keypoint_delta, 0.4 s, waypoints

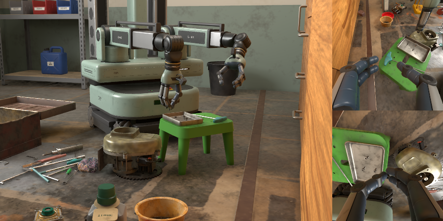R 17 314 1569, -5 99 16, -79 6 -61, 0, tips 0 -9 146, 12 4 145, -12 10 147. L 263 245 1697, -33 68 -65, -89 0 46, 40, tips 0 29 145, 12 -28 147, -12 -28 147. Camera 585, 0 21 98, 100 0 0

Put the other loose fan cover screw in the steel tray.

R521518587513499500501499502t500503499i500500500m500495498 L500500500504500498496500502t500500500i500500500m500500500
